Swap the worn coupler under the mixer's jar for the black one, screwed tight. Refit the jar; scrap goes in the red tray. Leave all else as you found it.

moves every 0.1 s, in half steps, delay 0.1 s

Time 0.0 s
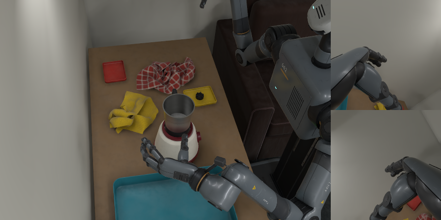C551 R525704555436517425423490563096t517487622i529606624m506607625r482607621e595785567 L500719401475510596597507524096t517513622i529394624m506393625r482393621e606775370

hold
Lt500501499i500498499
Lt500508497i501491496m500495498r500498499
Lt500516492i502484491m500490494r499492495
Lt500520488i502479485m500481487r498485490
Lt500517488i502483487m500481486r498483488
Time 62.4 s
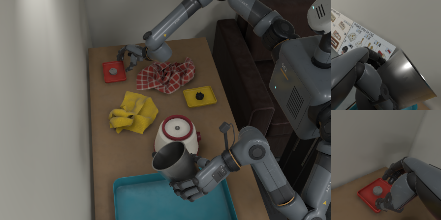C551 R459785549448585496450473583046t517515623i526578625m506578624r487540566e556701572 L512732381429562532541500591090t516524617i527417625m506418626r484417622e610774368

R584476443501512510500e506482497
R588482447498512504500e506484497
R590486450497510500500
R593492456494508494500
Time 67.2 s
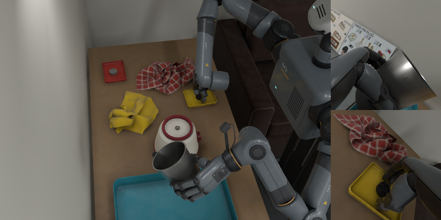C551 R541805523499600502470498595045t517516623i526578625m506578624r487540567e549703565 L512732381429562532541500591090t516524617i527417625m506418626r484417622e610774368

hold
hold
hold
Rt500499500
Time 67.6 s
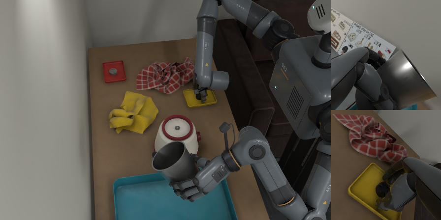C551 R541805524499600502470498595046t517516624i526578625m506578624r487540567e550703566 L512732381429562532541500591090t516524617i527417625m506418626r484417622e610774368

hold
R500500503
R500498500
R500498500
hold
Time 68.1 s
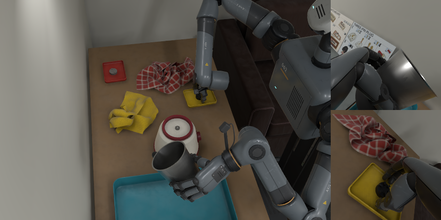C551 R541805524499600502470498595047t517515624i526578625m506578624r487540567e550703566 L512732381429562532541500591090t516524617i527417625m506418626r484417622e610774368

hold
R501500501t500505500i499494500m500496501
R501502501t500511500i499489500m500490501
Rt500512499i499487499m500488500
Rt500511500i499493500m500492500
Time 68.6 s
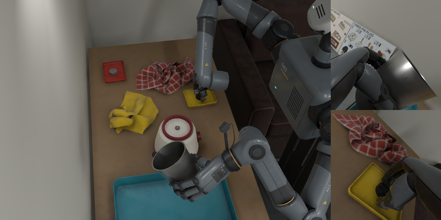C551 R541805524499600502470498595034t517520624i526571625m506572625r487540567e549703566 L512732381429562532541500591090t516524617i527417625m506418626r484417622e610774368

Rt500499500i500499500m500494500
Rt502514497i499492498m500494498r500500499
Rt503529490i499483495m500487494r500500497
R500498500t505540484i498479493m500484492
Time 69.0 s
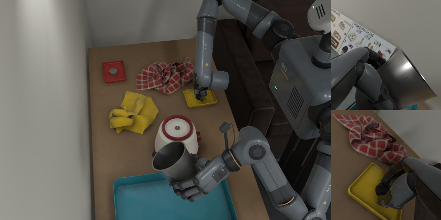C551 R541805524499600502470498595028t517523624i525568625m506566625r487540566e550703566 L512732381429562532541500591090t516524617i527417625m506418626r484417622e610774368

R500482500500498500500t504535486i498481493m500486493r500500497
R500462500500496500500t503529491i499482495m500487495r500500497
R499440499500492500500t503526492i499483495m500488496r500500497
R492422494500486503500t504525492m500489496r500500497
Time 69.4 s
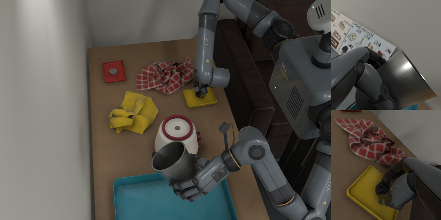C551 R541800524499600502468498595026t516524623i525568625m506566624r487541562e552701567 L512733381429562532541500591090t516524617i527417625m506418626r484417622e610774368

R476416484500478508500i499484496r500500497
R462420475498472513500t504526492
R454428469500468514500t504528491i499482495m500487495r500501497
R450434468501466516500
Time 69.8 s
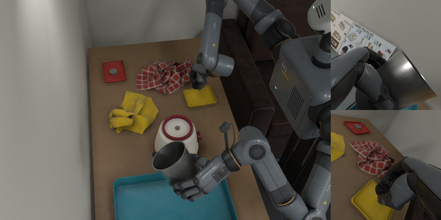C551 R534782520492600500452496588026t516524623i525569625m506566625r487541559e560695573 L512732381429562532541500591090t516524617i527417625m506418626r484417622e610774368

R451438466501466516500t503525493i499483495m500489496
R454440466501466516500t503519495i499487496m500492497r500501499e518480505
R456446465501466516500t503518495e516482502
R459452462502464514500r500501499
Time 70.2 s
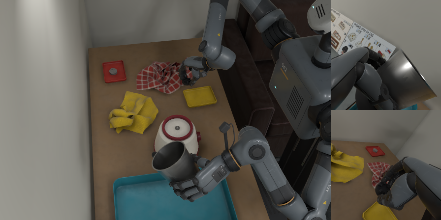C551 R523769512482598498432489572027t516524624i525568625m506566625r487542557e564691574 L512732381429562532541500591090t516524617i527417625m506418626r484417622e610774368

R460460458504464513500t502520495
R463468458504464510500t503524493i499485496m500490496
R469476455504464507500t503530490i499483495m500488495
R474482453506464506500t504533488i498481494m500486494
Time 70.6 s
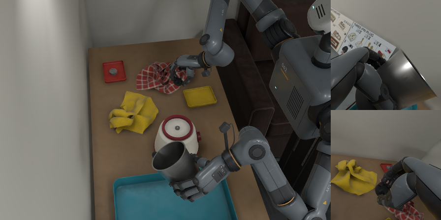C551 R514761503475597495416481551027t516523623i525568625m506566624r486543556e565689574 L512732381429562532541500591090t516524617i527417625m506418626r484417622e610774368

R477490450507464504500t505535487i498480493
R479496448507464502500
R484498446506464500500t505533488
R490498446507462499500t505532489i498481494
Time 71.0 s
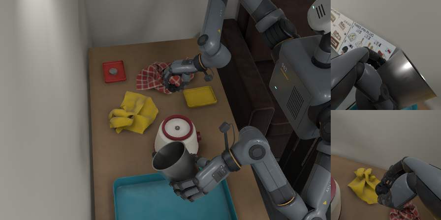C551 R509760492475597493406477526026t516524623i525568625m506566624r486543556e563687571 L512732381429562532541500591090t516524617i527417625m506418626r484417622e610774368

R494498445507462496500e488488478
R499496443507464493500t505530490m500488495
R503494442509466492500t505529490i499482494
R506494439509466492500t505529491i499482495m500488496
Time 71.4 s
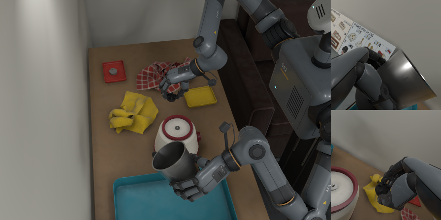C551 R508759479480598493402480498026t516524623i525568625m506566624r486543556e559685566 L512732381429562532541500591090t516524617i527417625m506418626r484417622e610774368

R509494439509466489500m500489496
R513492441509466486500
R513492441507466487500t504528492i499483495
R513494441507468487500t504527492
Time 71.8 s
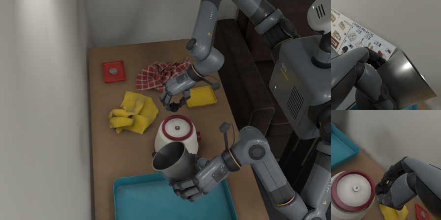C551 R510758466490599497405490472026t517524623i525568625m506566624r486543556e555684559 L512732381429562532541500591090t516524617i527417625m506418626r484417622e610774368

R513502447505472487500t503526492m500490496
R511512456503476489500t503522494i499485496m500492497
R506528475502484493500t503523493e484506477
R505538490500492497500t503521494i499486496
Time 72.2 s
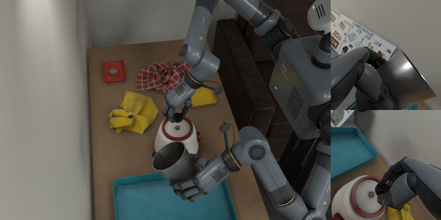C551 R513759455499600500412499453026t517524624i525568625m506566624r486543556e550685552 L512733381429562532541500591090t516524617i527417625m506418626r484417622e610774368

R503526497t503519495i499487496m500493498
R501510501t502518496
Rt502519495
Rt502520495
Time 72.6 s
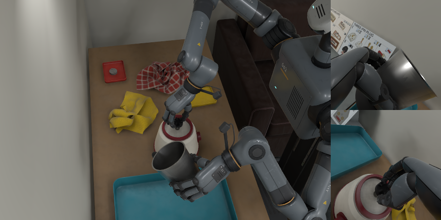C551 R513764455500600500413500451027t517523624i525568625m506566625r486543556e548686550 L512732381429562532541500591090t516524617i527417625m506418626r484417622e610774368

hold
R500502503t503522494i499487496m500492497
R500506506
R500508506
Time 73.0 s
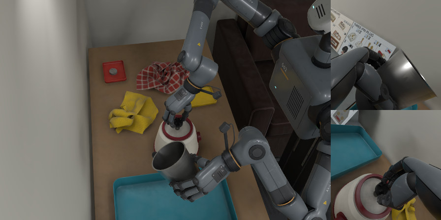C551 R513765455500600500413500451027t516523624i525568625m506566625r486543556e548686550 L512732381429562532541500591090t516524617i527417625m506418626r484417622e610774368

R500510503t503523494i499486496
R501510501
R501510501
R501510501
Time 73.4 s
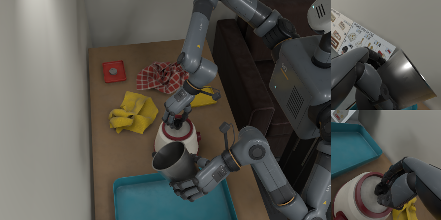C551 R513767456500600500413500451027t516523624i525568625m506566625r486543556e548687551 L512732381429562532541500591090t516524617i527417625m506418626r484417622e610774368

R503510500
R501510499
R500510500
R501510501
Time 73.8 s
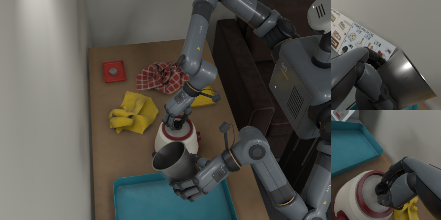C551 R513769456500600500413500451027t516523624i525568625m506566625r486543556e547687550 L512732381429562532541500591090t516524617i527417625m506418626r484417622e610774368

R501508501
hold
Rt504524493i499485496m500491497
Rt503522494i499486496m500492497
Rt504524493i499485496m500491497
R500502500500508500500t504526491i499484495m500490496
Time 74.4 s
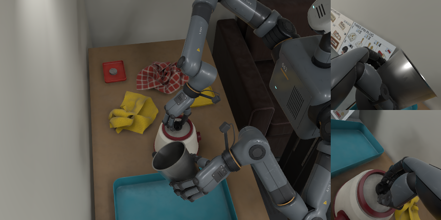C551 R513770456500600500413500451025t516524624i525568625m506565624r486543556e547688550 L512732381429562532541500591090t516524617i527417625m506418626r484417622e610774368

R501502501500544500500t504527491i499483495
R501502501500584500500t504525492i499484495m500491496e486478425
R501502499500604500500t503523493i499484496m500491497
R501502499500608500500t503522494i499485496m500492497
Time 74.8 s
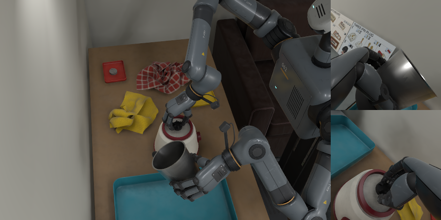C551 R513771456501600500402500481025t516525623i525568625m506565624r486543556e545686542 L512732381429562532541500591090t516524617i527417625m506418626r484417622e610774368

R500502500500608500500i499486496m500493497e486502401
R500502500500608500500t504521494
R500502500500608500500t504520495i499488497m500494498
R500504500500608500500
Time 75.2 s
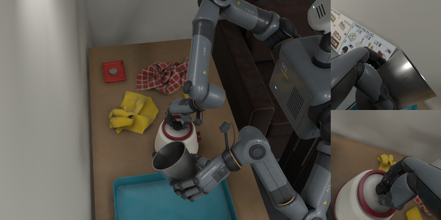C551 R513770456500600499418500557025t516524623i525567625m506565624r486543556e542686522 L512732381429562532541500591090t516524617i527417625m506418626r484417622e610774368

R500504500500608500500
R500504503500608497500e496530449
R500504503499608499500e498524458
R499504501500608500500
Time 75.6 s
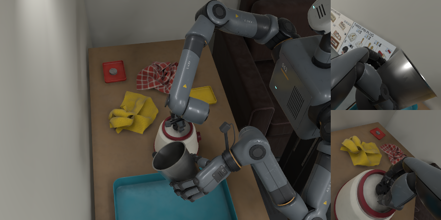C551 R514770456500600500484500599026t516524624i525567625m506565624r486543556e540693509 L512732381429562532541500591090t516524617i527417625m506418626r484417622e610774368

R500504503499608499500
R500504503499608499500
R498504504497608500500
R498506504497608500500e485526542
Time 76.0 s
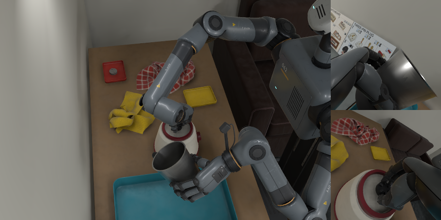C551 R514770455500600500559500581026t516524624i525567625m506565624r486543556e537701507 L512733380429562532541500591090t516524617i527417625m506418626r484417622e610774368

R498506504499608499500t505520495m500495498
R498506504499608499500
R500506506497610500500
R498506507497610500500
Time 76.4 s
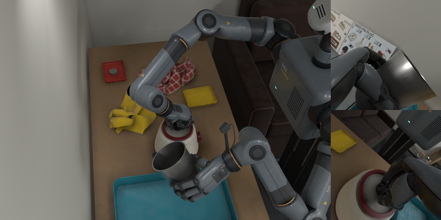C551 R514770455500600501599500514026t516523624i525567625m506565624r486543556e535705518 L512733380429562533541500591090t516524617i527417625m506418626r484417622e610774368

R498506507497608500500
R498506507497608500500
R498506507497608500500t505522494i499488497m500494498
R500506508497608500500
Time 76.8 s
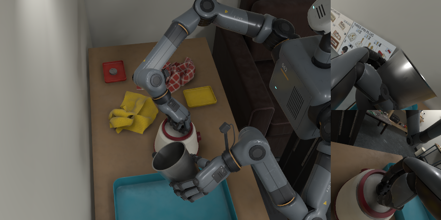C551 R513770455499600501579501439026t516524624i525567625m506565624r486543556e537703538 L512733380429562533541500591090t516524617i527417625m506418626r484417622e610774368

R500504508497610500500i499487496m500493498e540460572
R501504507497602500500t505522494
R501500507497564500500i499486496
R501496504i499485496m500492497
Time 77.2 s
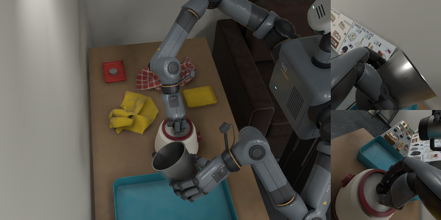C551 R513770455500600501512501401025t516525623i525568625m506566625r486543556e545695552 L512732381429562533541500591090t516524617i527417625m506418626r484417622e610774368

R501496504
hold
R503496503
hold
Rt504520495
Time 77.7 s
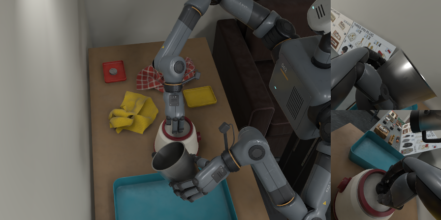C551 R513770455500600500502500400025t517525623i525569625m506566625r486543556e546693553 L512733381429562532541500591090t516524617i527417625m506418626r484417622e610774368

R503494503
R503492503
hold
R503492503t503519495i499485496
hold
Rt503517495m500492497
R503498503m500493497
hold
Ri499486496
hold
R501498501
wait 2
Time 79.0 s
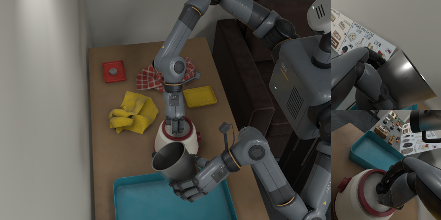C551 R513770455500600500502500400026t517525623i525568625m506566625r486543556e546693553 L512733381429562532541500591090t516524617i527417625m506418626r484417622e610774368

hold
R501498501
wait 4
R503494503t501510498i499492499m500496499
R503492503t500501500i500499500m500499500
R503492503t500499500i500501500m500501500
R503492503t500498500i500501499m500501499
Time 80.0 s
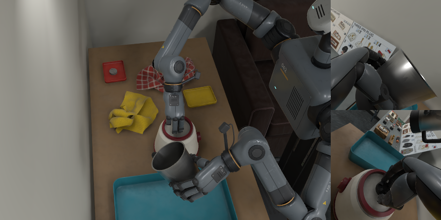C551 R513770455501600500503500400028t517524624i526570625m506567625r486543556e546693553 L511733381429562532541500591090t516524617i527417625m506418626r484417622e610774368

Rt500498500i500501499m500501499
R501496501499494501500t500497500i500501500m500501499
R501498501500456500500t500493500i501506500m500508499r500499503
R501502501501416499500t500492500i501509500m500512499r500498506
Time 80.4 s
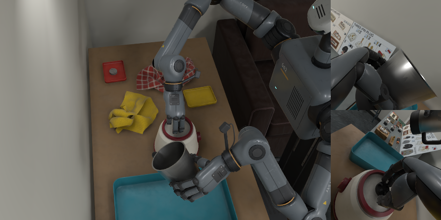C551 R513769455500600500508500400034t517521624i526573625m506570625r486543556e546693554 L512732381429562532541500591090t516524617i527417625m506418626r484417622e610774368

R500504500501398499500t500494500i501507500r500498508
R499502499500394500500i500502500m500504500
R501500499500392500500m500499501r500500505
R504500499503392500500r500500503e476518402
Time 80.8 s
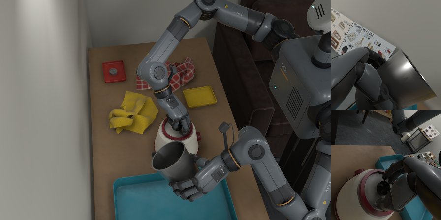C551 R513769456500600499574499433049t516514624i527580625m506581624r487540564e538703543 L511733381429562532541500591090t516524617i527417625m506418626r484417622e610774368

R504500499503392500500
R501500499501392501500
R501500499503392503500
R503500500504392502500
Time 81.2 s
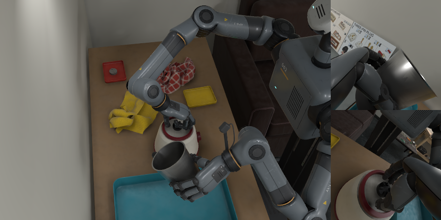C551 R513770455500600498600500507049t516514624i526579625m506579625r487540566e534707523 L512733381429562532541500591090t516524617i527417625m506418626r484417622e610774368

R503500500504394502500
R503498500503394503500e516470447
R500498500503392503500e524448455
R500498500503392503500
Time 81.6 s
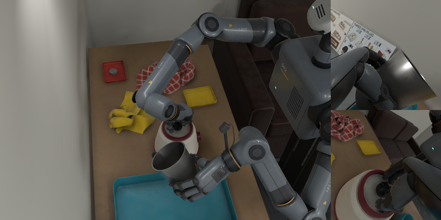C551 R513770455501600499565500576049t516514624i526579625m506579625r487540566e536704509 L512733381429562532541500591090t516524617i527417625m506418626r484417622e610774368

R501498501503392503500e521446491
R500498503501392501500
R499498501501394501500
R500498500501394501500
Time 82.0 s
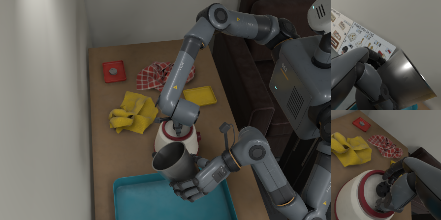C551 R513770455501600500490500599049t516514624i526579625m506579625r487540566e541692507 L512732381429562532541500591090t516524617i527417625m506418626r484417622e610774368

R501498499501394501500
R503498500500394500500
R501500501500394500500
R500500503500394500500
